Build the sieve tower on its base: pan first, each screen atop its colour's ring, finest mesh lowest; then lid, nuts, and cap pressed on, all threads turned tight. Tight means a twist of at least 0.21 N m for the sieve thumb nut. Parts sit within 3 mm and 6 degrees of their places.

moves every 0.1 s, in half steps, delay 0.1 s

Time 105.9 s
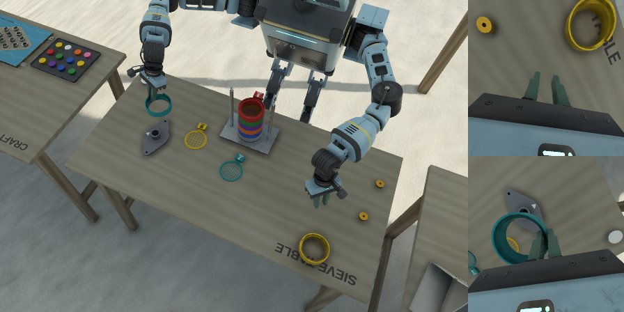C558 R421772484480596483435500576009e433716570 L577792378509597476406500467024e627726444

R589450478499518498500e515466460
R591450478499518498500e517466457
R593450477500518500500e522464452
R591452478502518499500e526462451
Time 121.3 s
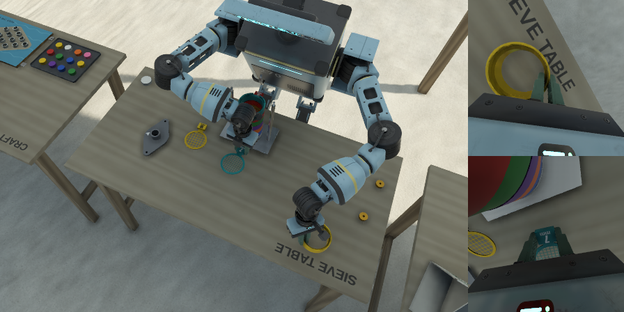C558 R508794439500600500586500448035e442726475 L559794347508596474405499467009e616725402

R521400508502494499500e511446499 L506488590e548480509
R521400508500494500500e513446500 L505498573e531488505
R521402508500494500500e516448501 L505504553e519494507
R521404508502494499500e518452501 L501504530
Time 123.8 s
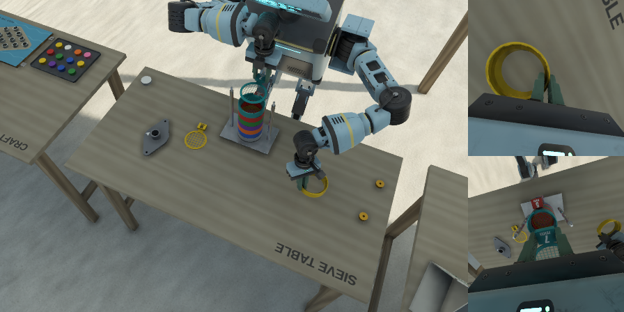C558 R524731475500600500590500457035e456692507 L562792398508596475405499467009e629720435

B481493500
hold
L499504494
hold
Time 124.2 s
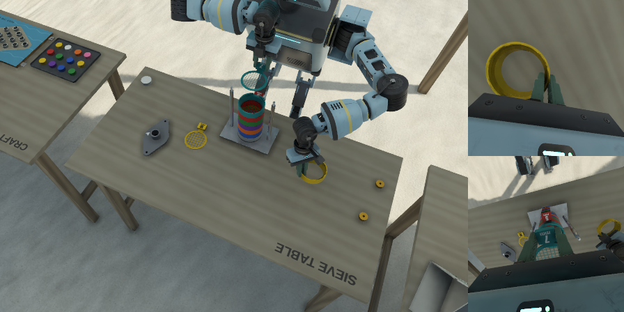C558 R525731486500600500590500457035e457692518 L563792409508596474405499467009e630720445

hold
hold
hold
hold
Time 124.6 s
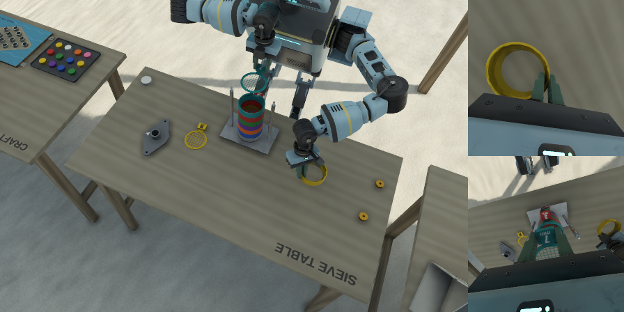C558 R525732484500600501590500457035e457692517 L563792408508596475405500467009e630720444

R499514498
R500530500
R500550500
R499566498
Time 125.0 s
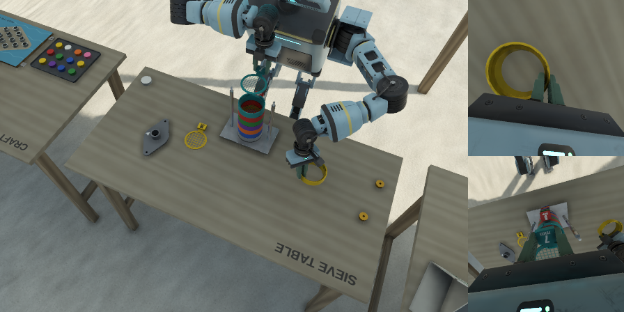C558 R525735484500600501590500457035e456694517 L563792408508596475405500467009e630720445

R497572497e488530492
R497566499e490526493
R500552500e494526492
R501536502e497516495
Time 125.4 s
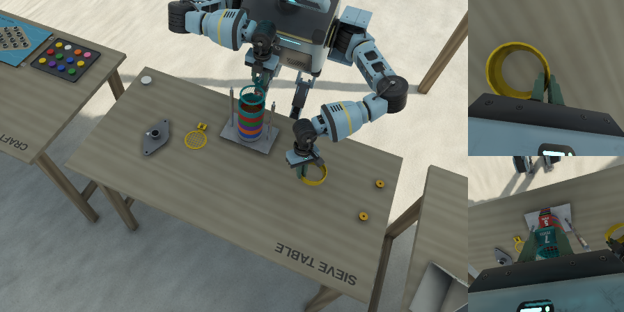C558 R524749484500600501590500457035e454700515 L563792408508596475405500467009e630720445

R500518500
hold
hold
hold
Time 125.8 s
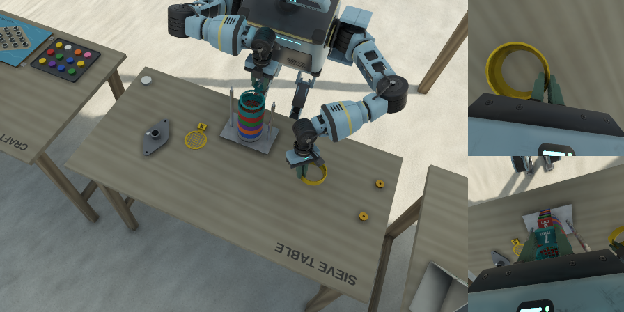C558 R524754484500600501590500457035e453703514 L563792408508596475405500467009e630720445

R500508500505500497500
R501516502509500496500
R501518502
R500514500
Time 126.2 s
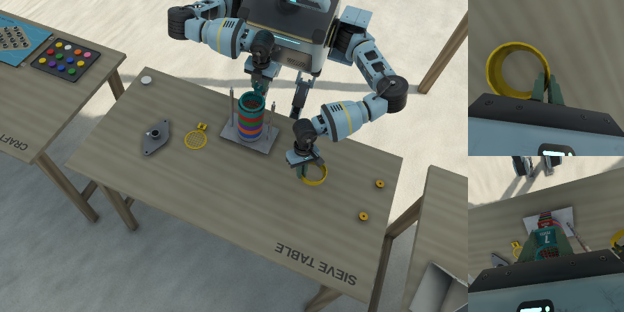C558 R524757484502600505590500457035e453705513 L563792408508596475405500467009e630720445

R499512498
R498510496
R499510498496500502500
R500510500495500503500
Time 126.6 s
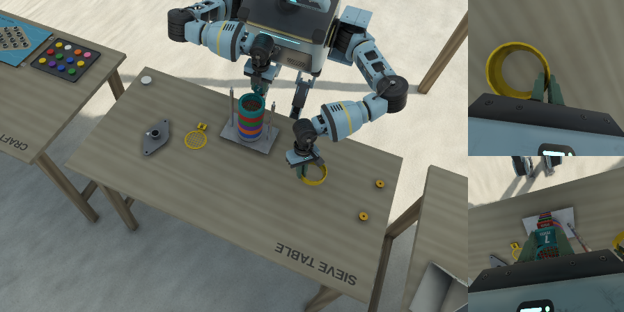C558 R524759484502600505590500457035e453706513 L563792408508596475405500467009e630720445

R501510502495500503500
R501510502495500503500
hold
hold
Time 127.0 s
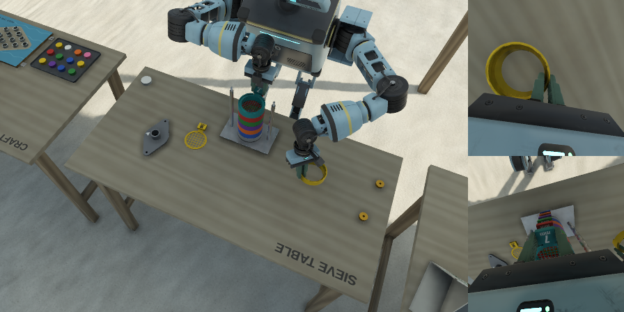C558 R524761484500600501590500457035e453706513 L563792408508596475405500467009e630720445

hold
R500500500500500500518
hold
hold
hold
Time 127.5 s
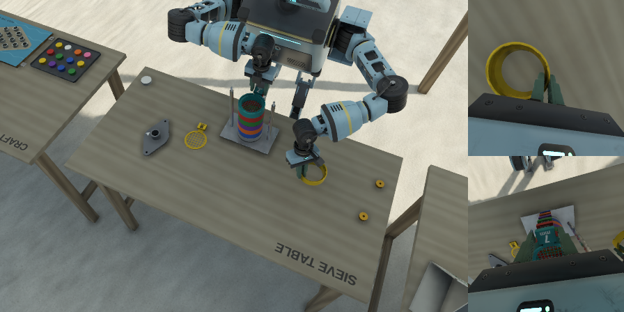C558 R524761484500600500590500457052e453706513 L563792408508596475405500467009e630720445

L495492504500502500500
L487478510500506500500
R500490500 L476458520500514500500
R500474500 L466440531500524500500
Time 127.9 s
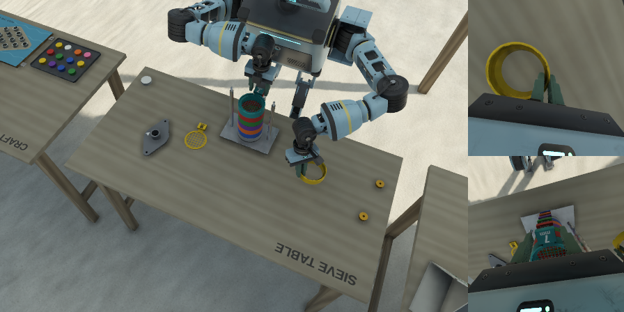C558 R524761484500600500591500457053e453706513 L562790409508596475405499469009e629719445

R493458503500510500500 L457426540500532500500
R483444510500528500500e491462524 L449420543502540499500e485460505
R466444518500542500500e477458537 L444424546502546499500e478460506
R451456527500550500500e464468545 L438432548500548500500e472466506
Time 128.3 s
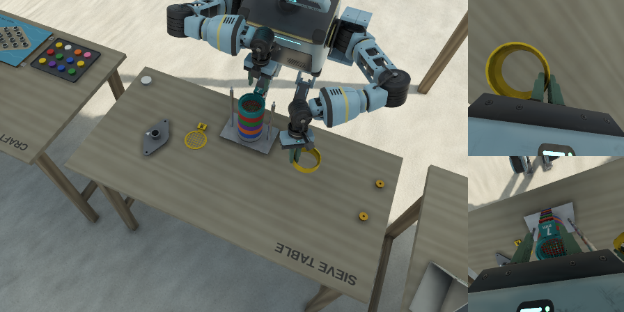C558 R523753485500600500586500449053e452701515 L553775417502596474400500492009e627712446

R441472529500556500500e455478551 L434442552500550500500e469472505
R439486526500558500500e454486552 L431452556500552500500e462478504
R441498520502558499500e458494548 L431458556500552500500e460482503
R442508518502558499500e460500547 L430460559500552500500e457484502
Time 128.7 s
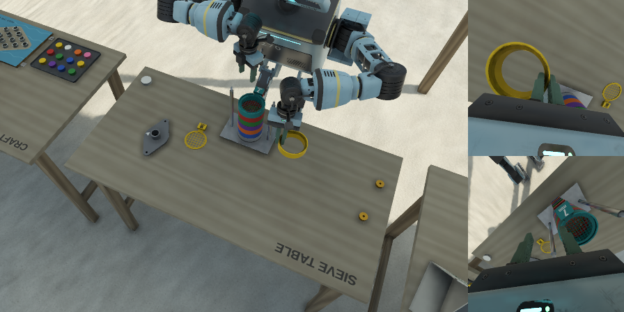C558 R511746491500600500558500419053e443696526 L539762428492596475405500530009e620706446

R446518512501558502500e465504543 L432462562500552500500e455486503
R449524508501560502500e471506538 L433464566500552500500e456484505
R453528504500560500500 L436468571501552502500e455484507
R456530500500558500500 L438470577501550502500
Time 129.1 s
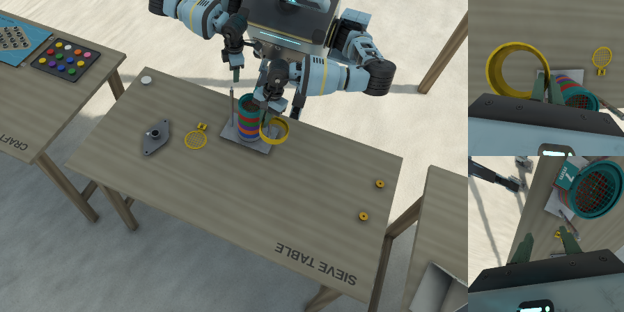C558 R499749494500600501517501401053e435697536 L524754442483596480424501565009e611702447

R460534499500558500500 L449476585500548500500
R463536495500558500500 L461482593500546500500
R464538494501558502500e486508517 L478490596500542500500
R465538492501558502500 L494500593502534499500
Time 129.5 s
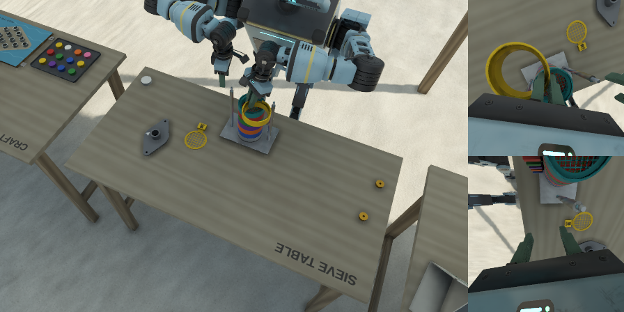C558 R490757493501600500473501404053e430700541 L513749461477596487453500588009e601700449

R469538490498558501500 L505506577502524499500
R470542487498560501500 L510510555500516500500e495496503
R470542487500558500500 L508506532500510500500e501494502
R472542487500558500500 L505502511
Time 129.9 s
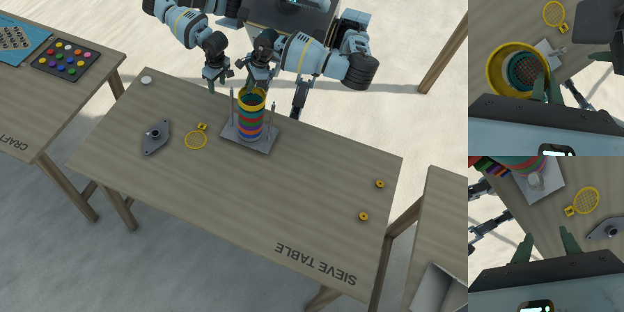C558 R484764492500600500437500422053e427703544 L513749476475597492471500596009e597699450

R473544484500558500500
R472546482500558500500e497516497 L500500500
R473548479500558500500e497512497
R474548477498558501500e500514491
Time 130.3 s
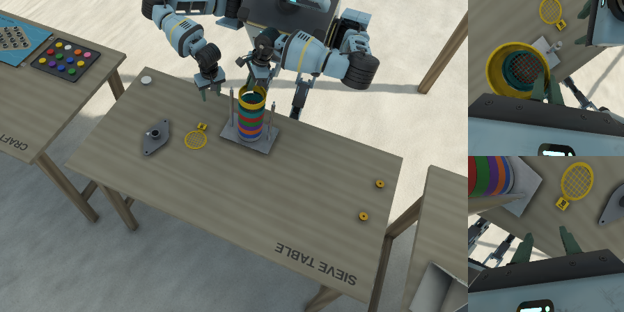C558 R477775488500600501408501462053e426707544 L514750479475597493474500596009e597699450

R475552474498558501500
R474558472500558500500
R474558472500554500500
R477558473500548500500
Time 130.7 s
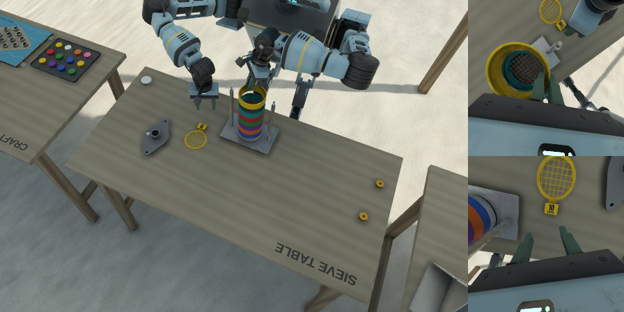C558 R471787482500600500400500506053e426712541 L514750479475597493474500596009e597699450

R482550475498538501500e505520482
R487538482498526501500e505512487
R492524488500514500500
R496510495500506500500
